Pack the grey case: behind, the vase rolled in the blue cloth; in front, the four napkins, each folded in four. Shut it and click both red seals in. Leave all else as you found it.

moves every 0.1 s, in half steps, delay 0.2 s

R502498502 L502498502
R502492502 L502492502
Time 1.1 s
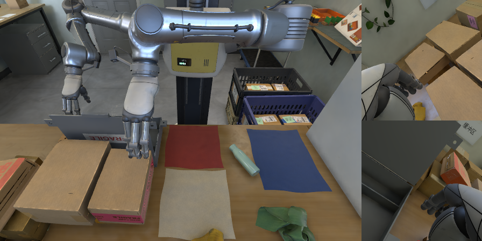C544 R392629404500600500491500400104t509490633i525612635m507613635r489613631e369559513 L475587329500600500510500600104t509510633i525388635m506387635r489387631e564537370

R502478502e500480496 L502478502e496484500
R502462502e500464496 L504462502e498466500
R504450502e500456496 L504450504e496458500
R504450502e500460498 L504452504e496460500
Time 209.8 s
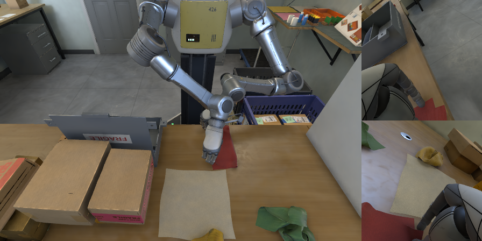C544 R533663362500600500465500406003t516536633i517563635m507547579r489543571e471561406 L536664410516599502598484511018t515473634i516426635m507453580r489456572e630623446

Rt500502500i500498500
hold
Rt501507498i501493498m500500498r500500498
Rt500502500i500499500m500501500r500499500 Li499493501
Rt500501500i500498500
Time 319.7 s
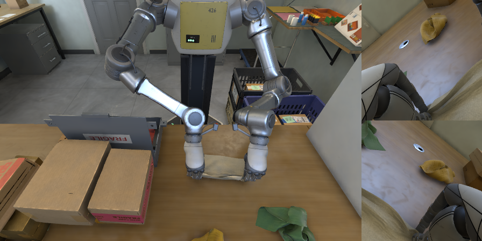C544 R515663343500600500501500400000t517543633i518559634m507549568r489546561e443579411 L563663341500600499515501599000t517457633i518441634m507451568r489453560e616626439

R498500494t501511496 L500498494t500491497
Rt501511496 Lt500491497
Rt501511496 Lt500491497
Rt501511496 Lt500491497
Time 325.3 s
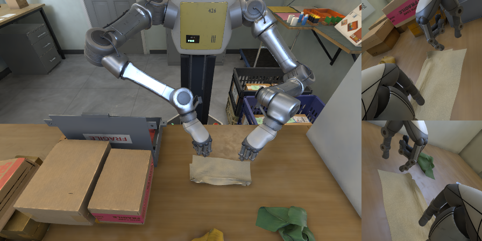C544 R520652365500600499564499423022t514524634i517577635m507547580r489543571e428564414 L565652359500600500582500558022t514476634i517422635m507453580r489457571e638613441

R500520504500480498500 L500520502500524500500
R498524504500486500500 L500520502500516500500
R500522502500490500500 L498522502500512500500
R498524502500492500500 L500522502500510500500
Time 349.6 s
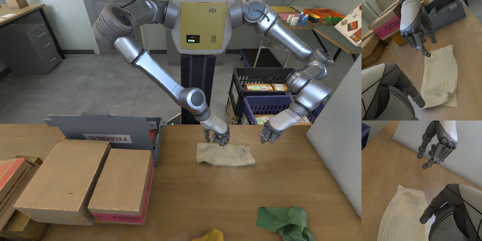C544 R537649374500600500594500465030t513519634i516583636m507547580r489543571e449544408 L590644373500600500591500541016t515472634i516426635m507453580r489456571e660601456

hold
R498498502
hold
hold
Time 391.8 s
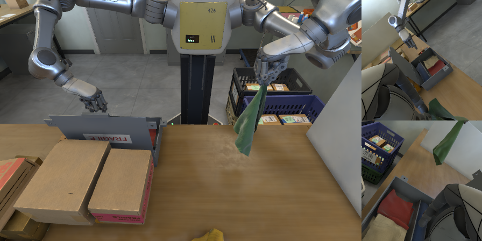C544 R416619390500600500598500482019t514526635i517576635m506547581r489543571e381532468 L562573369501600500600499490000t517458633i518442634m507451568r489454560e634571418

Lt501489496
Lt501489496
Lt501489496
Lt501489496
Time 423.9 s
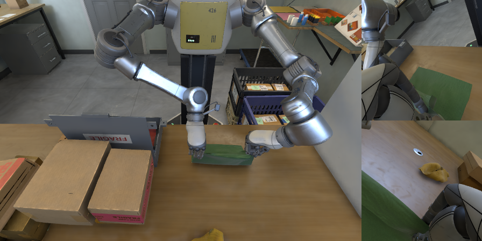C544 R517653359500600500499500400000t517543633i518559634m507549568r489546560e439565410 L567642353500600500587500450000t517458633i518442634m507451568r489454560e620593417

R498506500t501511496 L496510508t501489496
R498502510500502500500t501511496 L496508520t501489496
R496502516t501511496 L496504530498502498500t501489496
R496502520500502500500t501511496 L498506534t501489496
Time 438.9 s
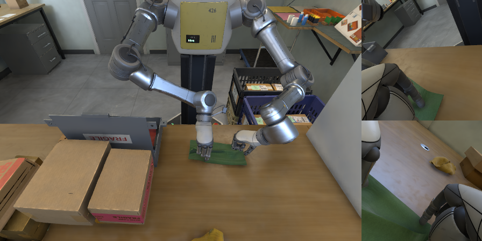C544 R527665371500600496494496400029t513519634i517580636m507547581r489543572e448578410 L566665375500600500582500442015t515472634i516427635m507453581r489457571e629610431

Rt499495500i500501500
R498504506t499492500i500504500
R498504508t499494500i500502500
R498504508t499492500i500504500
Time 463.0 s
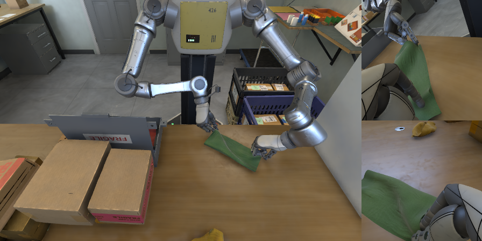C544 R541662404559581498459528413000t517543635i518557636m507548568r489546560e435621438 L585665368503600499590497457015t515472634i516427636m507453580r489457571e637606435

R498506506506498500500t502518493
R500506506t502518494
R500504504502498500500t502518494
Rt502518494
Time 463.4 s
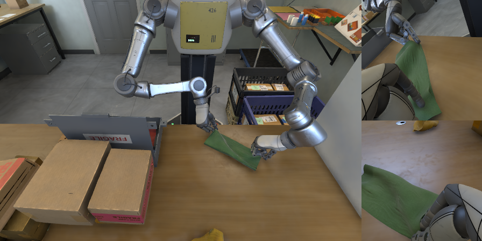C544 R541664405559580502461531414000t517543635i518557636m507548568r489546560e434621438 L585665368503600499590497457015t515472634i516427635m507453580r489457571e637606434

Rt502518493
R498500502t502518493
Rt502518493
Rt502518494 Li500498501
Rt502518494
Rt501514495i502487495m500500501r500500502
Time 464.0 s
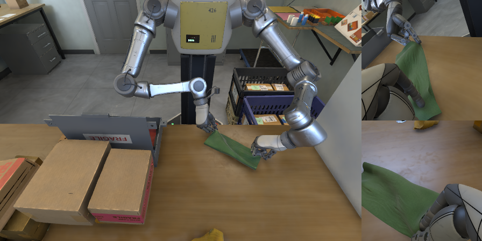C544 R541664405559581503461532413000t517543635i518557636m507548568r489546560e434621438 L585665368503600499590497457015t515472634i516427636m507453580r489457571e637606435

R500496502t501509497i501492497m500499506r500499506
Rt500500499i500500499m500499510r500498509
R498496500t499494499i499505499m500501508r500499506
R498496500t498489499i499509499m500500506r500499505
Ri499510499m500500502r500499503 Li499498500
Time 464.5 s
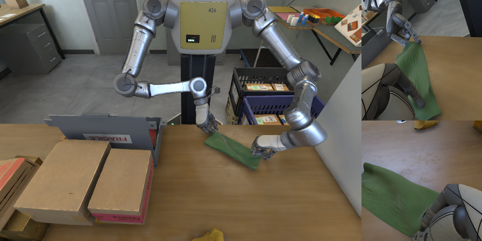C544 R541664405559581503461532413000t517542634i517559636m507548577r489544568e434621438 L585665368503600499590497457015t515472634i516427636m507453580r489457571e637606434

Rt499495500i499505500m500499501
hold
hold
Rt500501500
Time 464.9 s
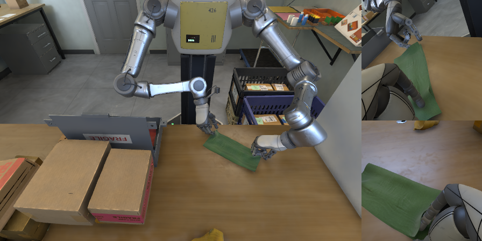C544 R541663405559581503461532413008t516534634i517567635m507547580r489543571e434621438 L585665368503600499590497457015t515472634i516427635m507453580r489457571e637606435

hold
R498500504
R494500504 L500500502i500498501
R490498506 L500496502
R488496506 L498492502
R486496508 L498488502
R484496510 L500482500i500501500
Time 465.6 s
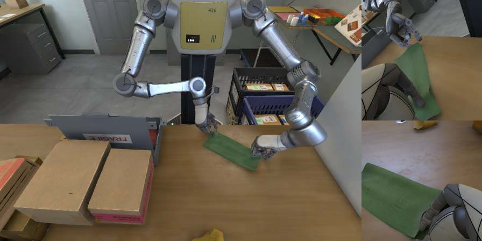C544 R540663406559581503461532414007t516534634i517567635m507547580r489543571e433621439 L585664368503600499590497457016t515472634i516425636m507453580r489457571e637606435

R484496512 L500478500i500502499
R484496512e484494502 L500476500
R484492512e482492500 L502472498
R484490510t500498500i500501500 L504470496
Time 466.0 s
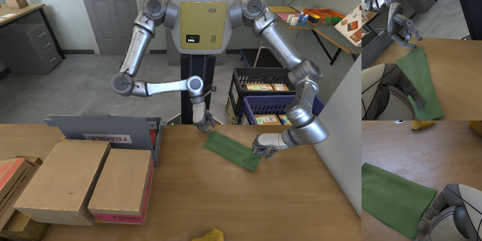C544 R537663407559581503461532413007t516534634i517567635m507547580r489543571e429621440 L586661368503600499590497457016t515472634i516426636m507453580r489457571e638605434

R484488506500496506500 L504468494500496502500
R488482504498492512500i500502500 L504468494500490502500
R490474498496486520500t500497500i500503500 L506466490500486500500
R492468492496482524500t500498500 L506466486500484502500
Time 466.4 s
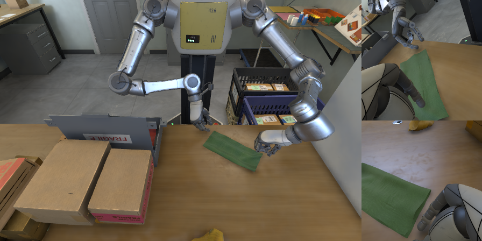C544 R533661409557582504462530413009t516532634i517568635m507547580r489543571e427618439 L586655366502600499591498459015t515472634i516427635m507453580r489457571e640602434

R492458486494482526500t499496500i499505500e518444446 L506464482500482502500
R492452482494482528500t500499500i500502500e522438444 L506460478500482502500
R492450480496484526500t499496500i499504500e522440450 L506460478500482502500
R494452480496486522500t500498500i500502500e520444458 L506466480500484502500
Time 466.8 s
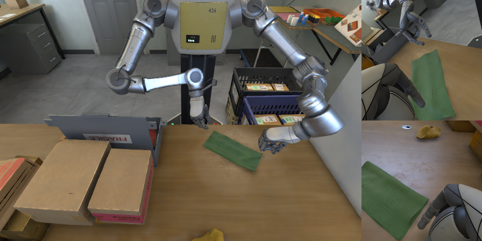C544 R531654407541591507468521407014t515529634i516572635m507547580r489543571e431608428 L588647363501600500596499471015t515472634i516427635m507453580r489457571e641599433

R496460484496488516500t500497500i500503500 L504474484500488500500
R498470488498490512500 L502478488500492500500
R498484494 L500486494
Rt500499500
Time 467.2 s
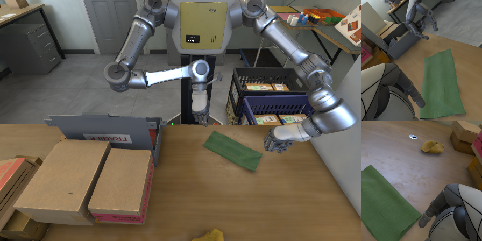C544 R529645403526596507475514404018t515527634i517575635m507547580r489543571e434598422 L589641358500600500598500481015t515472634i516427635m507453580r489457571e641597432

R498498502500500502500
hold
hold
R502500500498496500500 L498496498500498500500
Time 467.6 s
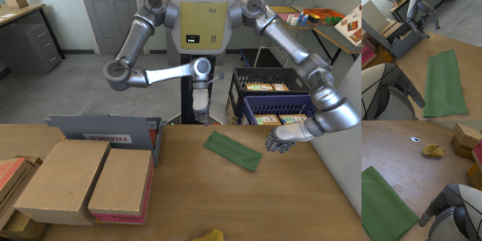C544 R529643402523597508477513404020t514526634i517576635m507547580r489543571e435597421 L589640357500600500598500482015t515472634i516427635m507453580r489457571e641596431

R506500496498490500500t500499500i500501500 L498492494500496500500
R512498490498484502500 L498486488500494500500
R516498488496480504500 L496484482500492500500
R520498484496474504500 L496482476500490500500
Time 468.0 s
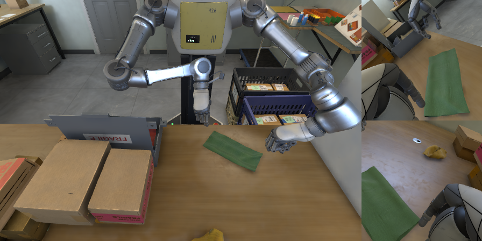C544 R530644401522597508481513403020t514525634i517576635m507547580r489543571e435596420 L589639356500600500599500484015t515472634i516427635m507453580r489457571e640596431

R522498482496472504500t500499500i500501500 L496478474500488500500
R524496482494470504500e508472486 L496478474498486500500
R524496482494470504500t500499500 L496478476498488498500
R524498482496470504500i499501500 L496478476500488498500
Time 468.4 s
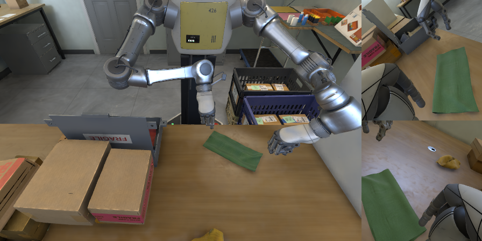C544 R535644397517598509500509400022t514524634i517577635m507547580r489543571e437591417 L589636351500600501600500492015t515472634i516427635m507453580r489457571e638593428

R524498482496470504500t500499500 L494478476500488500500
R524498480494470504500 L494478476498488500500
R524498482494470504500i500501500 L496478476498488500500
R526498482496470504500 L496478478500486500500
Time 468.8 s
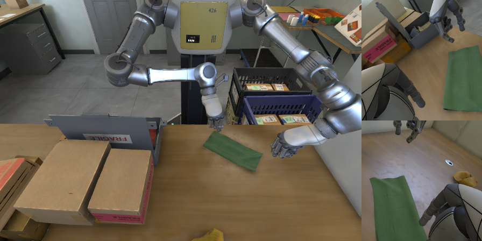C544 R541644392510599509525506403023t514523634i516578635m507547580r489543571e440586415 L588631344500600500600500502015t515472634i516427635m507453580r489457571e636591424

R526498482496470504500 L496476478500484502500
R528502480494470502500e516482490 L494478478498482504500
R530506478494470500500t500499500e518482490 L492478478496480504500
R530512476494470500500 L492478478498478504500
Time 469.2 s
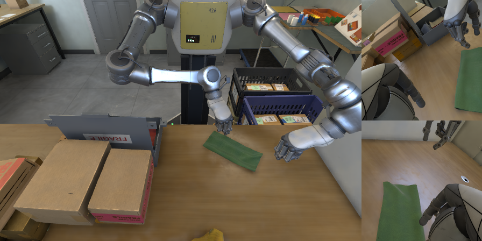C544 R546644388505600508544505410024t514523634i516579635m507547580r489543571e444582412 L588627339499600501599501512015t515472634i516427635m507453580r489457571e634588422

R530516476494468500500 L490478478498478504500
R530522478494470500500 L490478478498480504500
R526528480494470500500t500499500i500501500 L490478480498480504500
R522530484494470500500 L490478482498480504500
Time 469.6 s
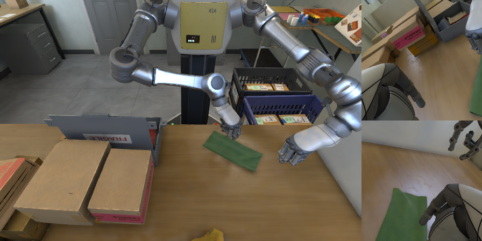C544 R553647382502600504564502423024t514523634i516579635m507547580r489543571e449580410 L586623334496600499596504528015t515472634i516427635m507453580r489457571e633588422

R516532488494470500500 L492480484496480504500
R508536496496478500500 L494482486498480504500
R502536500498486500500 L496484488498484502500
R498534502498492500500 L496486492498488500500
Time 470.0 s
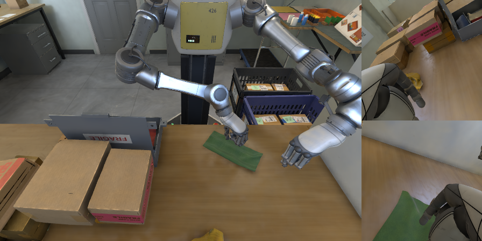C544 R558655378501600501579500439025t514522634i516580635m507547580r489543571e453581410 L584619329493600497590508542015t515472634i516427635m507453580r489457571e633588422

R498526502 L498492496500492500500
R498514502 L498496500500496500500
hold
hold
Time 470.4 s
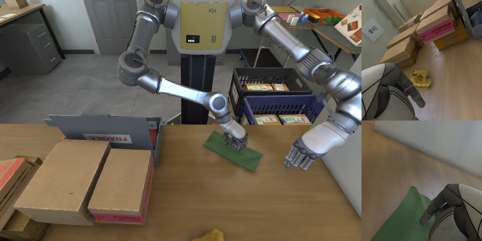C544 R558662378500600500582500443025t514522634i516580635m507547580r489543571e453585411 L584617327493600496587508549015t515472634i516427635m507453580r489457571e633587421

hold
R498500502
R498502502
R498504502
R498506502e508498498
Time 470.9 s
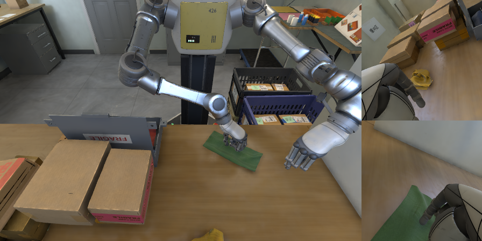C544 R558662378500600500582500443025t514522634i516580635m507547580r489543571e453585411 L584617327493600496587508549015t515472634i516427635m507453580r489457571e633588422

R498508502
R498510502
R498510502
R500506502
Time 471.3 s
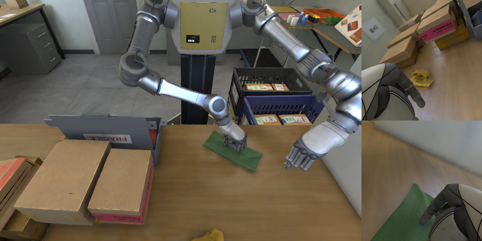C544 R558664378500600500582500443025t514522634i516580635m507547580r489543571e454586411 L584617327493600496587508549015t515472634i516427635m507453580r489457571e633588422

R500504502
R498506502
Rt500501500i500499500
Rt500507499i500494499m500500499r500500499
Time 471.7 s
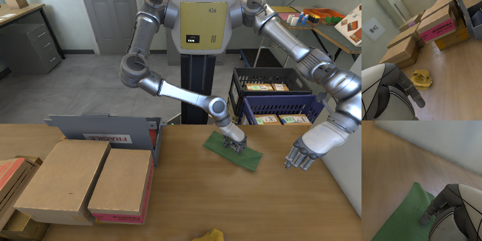C544 R558665378500600500582500443026t514521634i516579635m507547580r489543571e455586411 L584617327493600496587508549015t515472634i516427635m507453580r489457571e633588421

Rt501512498i501489498m500500496r500500497
Rt501515498i502487498
Rt500509499i501493499m500500497r500500497
Rt500503500i500499500m500500497r500500497
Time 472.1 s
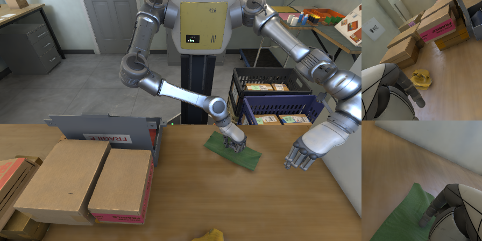C544 R558665378500600500582500443012t515530632i517569634m507547576r489543569e455586411 L584617327493600496587508549015t515472634i516427635m507453580r489457571e633588421

Rt499500501i499502501m500500497r500500497
Rt499499501m500500497r500500497
Rt499498501i499502501m500501498r500501498
Rt499499501m500501500
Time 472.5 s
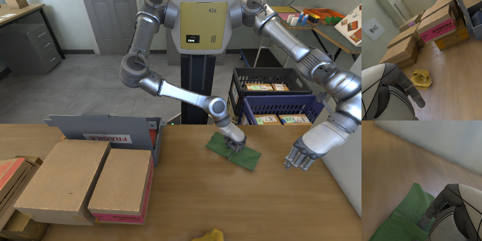C544 R558665378500600500582500443009t516533633i517569634m507547573r489543565e455587411 L584617327493600496587508549015t515472634i516427635m507453580r489457571e633588421

Rt499498501m500500502r500501501
Rt499495501i500505501m500499504r500500504
Rt499492501i500507501m500499506r500499506
Rt498491501i499507501m500500506r500499506
Rt498491501i499507501m500500502
